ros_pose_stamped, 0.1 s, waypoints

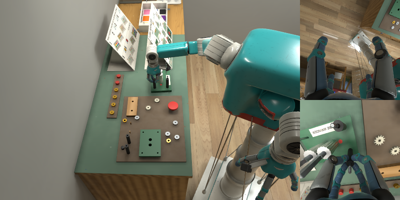R -115 -657 90, -1 0 -100, 87 -50 -1, 14, tips 0 -13 124, 14 0 124, 0 15 123, -14 0 123. L 418 -6 507, 0 0 -100, 0 -100 0, 126, tips 0 73 123, 73 0 123, 0 -73 123, -73 0 123. Base. Camera 782 -120 1165, -53 -35 -77, -48 87 -6
right_pose: {position: {x: -0.1152, y: -0.6575, z: 0.0901}, orientation: {x: -0.866, y: -0.500, z: 0.005, w: 0.004}}
right_gripper: {position: 0.0144}
right_thumb: {thumb_x: 0.0000, thumb_y: -0.0132, thumb_z: 0.1238}
right_index: {index_x: 0.0136, index_y: 0.0000, index_z: 0.1236}
right_middle: {middle_x: 0.0000, middle_y: 0.0146, middle_z: 0.1230}
right_ring: {ring_x: -0.0142, ring_y: 0.0000, ring_z: 0.1229}
left_pose: {position: {x: 0.4181, y: -0.0061, z: 0.5068}, orientation: {x: 1.000, y: 0.000, z: -0.001, w: 0.000}}
left_gripper: {position: 0.1261}
left_thumb: {thumb_x: 0.0000, thumb_y: 0.0727, thumb_z: 0.1231}
left_index: {index_x: 0.0728, index_y: 0.0000, index_z: 0.1231}
left_middle: {middle_x: 0.0000, middle_y: -0.0728, middle_z: 0.1231}
left_ring: {ring_x: -0.0728, ring_y: 0.0000, ring_z: 0.1231}
base: {forward: 0.0000, left: 0.0000, turn_left: 0.000}

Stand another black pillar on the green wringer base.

right_pose: {position: {x: -0.1153, y: -0.6575, z: 0.0891}, orientation: {x: -0.866, y: -0.500, z: 0.005, w: 0.005}}
right_gripper: {position: 0.0262}
right_thumb: {thumb_x: 0.0000, thumb_y: -0.0208, thumb_z: 0.1235}
right_index: {index_x: 0.0212, index_y: 0.0000, index_z: 0.1235}
right_middle: {middle_x: 0.0000, middle_y: 0.0213, middle_z: 0.1228}
right_ring: {ring_x: -0.0210, ring_y: 0.0000, ring_z: 0.1227}
left_pose: {position: {x: 0.4182, y: -0.0066, z: 0.5068}, orientation: {x: 1.000, y: 0.000, z: -0.001, w: 0.000}}
base: {forward: -0.0005, left: 0.0000, turn_left: 0.000}
